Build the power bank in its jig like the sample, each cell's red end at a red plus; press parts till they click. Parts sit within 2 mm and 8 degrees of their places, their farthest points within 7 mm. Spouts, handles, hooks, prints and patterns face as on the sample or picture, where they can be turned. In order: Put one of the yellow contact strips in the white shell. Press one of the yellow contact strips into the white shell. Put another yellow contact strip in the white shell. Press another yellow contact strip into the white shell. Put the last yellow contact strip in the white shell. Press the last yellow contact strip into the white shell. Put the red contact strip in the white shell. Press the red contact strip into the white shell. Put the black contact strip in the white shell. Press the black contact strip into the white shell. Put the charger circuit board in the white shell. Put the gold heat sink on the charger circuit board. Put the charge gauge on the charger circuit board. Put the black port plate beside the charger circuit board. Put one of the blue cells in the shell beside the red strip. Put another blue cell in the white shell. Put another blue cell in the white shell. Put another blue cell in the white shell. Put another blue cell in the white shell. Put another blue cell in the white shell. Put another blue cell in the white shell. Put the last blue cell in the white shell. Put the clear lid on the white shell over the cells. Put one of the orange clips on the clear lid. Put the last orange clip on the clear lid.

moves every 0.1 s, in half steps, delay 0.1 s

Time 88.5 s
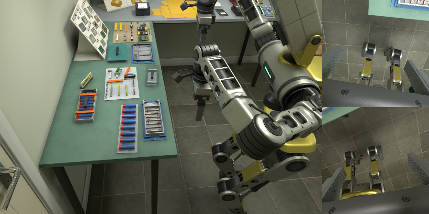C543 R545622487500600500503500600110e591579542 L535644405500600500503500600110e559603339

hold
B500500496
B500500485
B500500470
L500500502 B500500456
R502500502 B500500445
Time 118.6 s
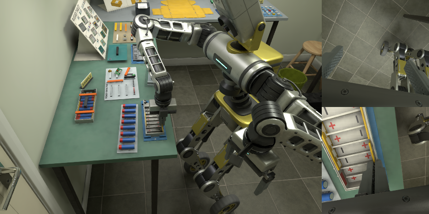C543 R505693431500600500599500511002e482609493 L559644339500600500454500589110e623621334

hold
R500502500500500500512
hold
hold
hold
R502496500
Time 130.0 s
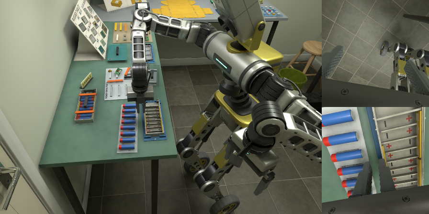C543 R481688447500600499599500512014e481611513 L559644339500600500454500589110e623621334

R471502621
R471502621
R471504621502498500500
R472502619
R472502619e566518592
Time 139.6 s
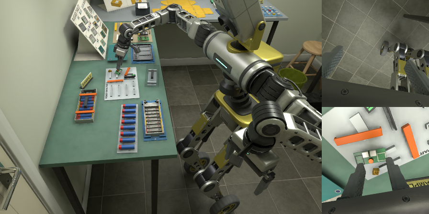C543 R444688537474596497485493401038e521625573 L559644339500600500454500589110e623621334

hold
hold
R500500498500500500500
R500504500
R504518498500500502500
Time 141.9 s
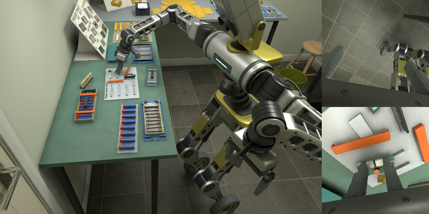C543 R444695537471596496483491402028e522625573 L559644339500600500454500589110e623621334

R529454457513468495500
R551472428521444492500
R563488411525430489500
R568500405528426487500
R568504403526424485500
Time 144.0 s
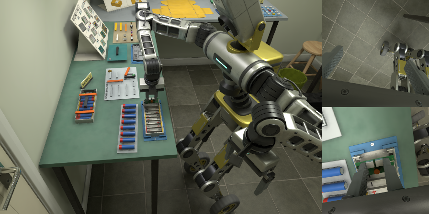C543 R493690468498599517599500511028e483617528 L559644339500600500454500589110e623621334

R498516500
R500518500
R500514500
R500508498
R501504494498500502500
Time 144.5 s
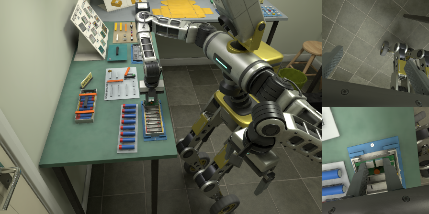C543 R493693468498598518599500511028e483619527 L559644339500600500454500589110e623621334

R500502496486500500500
R500504500476500497500
R500504500476500497500
R500504502484500498500
R500504502492500499500
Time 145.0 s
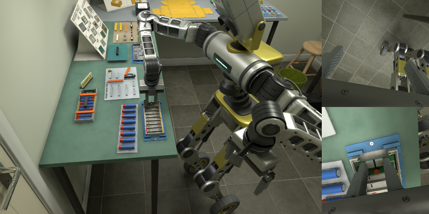C543 R493694468499600504599501510028e485620535 L559644339500600500454500589110e623621334

hold
hold
R500510500
R500518500
R500524500
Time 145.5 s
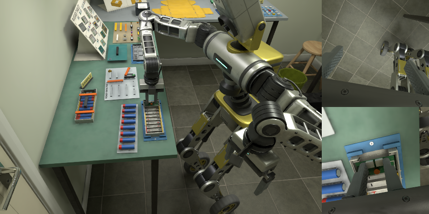C543 R493695468499600501599501511028e486621537 L559644339500600500454500589110e623621334

R500526502
R500524502
R500522502
R500520500
hold
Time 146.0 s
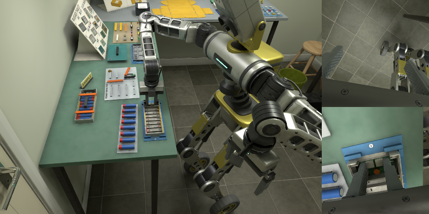C543 R493698468500600500599500511028e486623537 L559644339500600500454500589110e623621334

hold
R500510500
R500502500500500500510
R500500500500500500505
hold
hold
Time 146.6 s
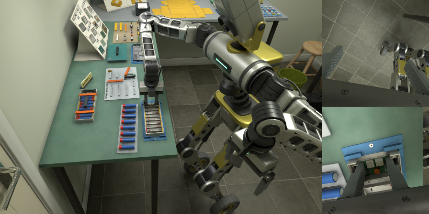C543 R493698468500600501599500511033e486623537 L559644339500600500454500589110e623621334

hold
hold
R500488502
R500472502
R493454507500502500500e507470509
R482446518500504500491e514470522
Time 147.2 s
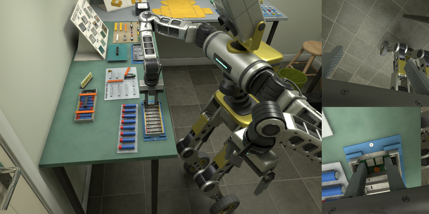C543 R493694468500600501599500511033e487620538 L559644339500600500454500589110e623621334

R456462549500512500500
R430486580500522500500
R416500595500526500500
R414502595500526500500
R416502595500526500500
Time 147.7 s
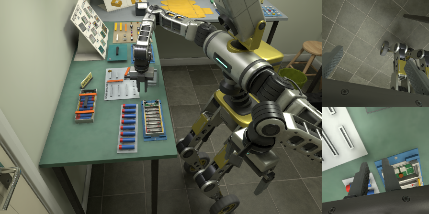C543 R476687487500600500600500494024e498620556 L559644339500600500454500589110e623620334

R416502595500526500500
R414502595502526500500
R414502595502526500500
R414502595500524502500
R414502596500524502500
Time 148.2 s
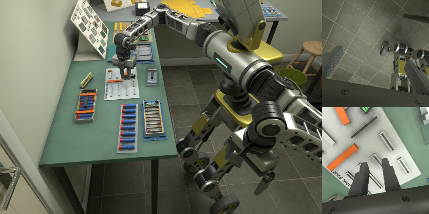C543 R455688510501600500596500471024e504621562 L559644339500600500454500589110e623620334

R414502595502526500500e487494488 Le500502500
R417502589502526500500e477494477
R431502574500520502500e477498477
R449506554500514502500
R471504527
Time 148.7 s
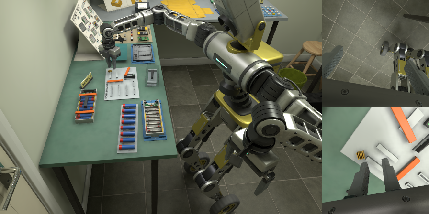C543 R434688535501600499587499450024e501621558 L559644339500600500454500589110e623621334

hold
hold
hold
R500520504
R501538506500498500500
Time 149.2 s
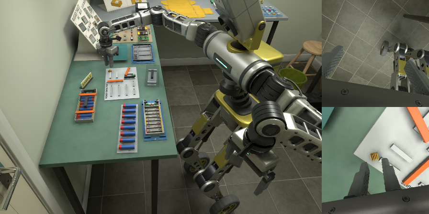C543 R430689539500600500586500448024e499622557 L559644339500600500454500589110e623621334

R502540504
R502530502502498500500
R500516502
R500504500
hold
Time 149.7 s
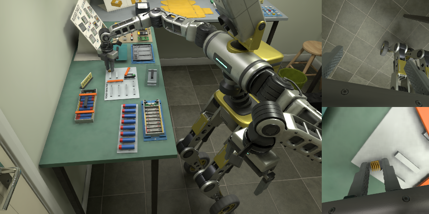C543 R431697540500600501586500449024e498624556 L559644339500600500454500589110e623621334

R500500500500500500476
hold
R500500500
hold
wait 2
R500490500
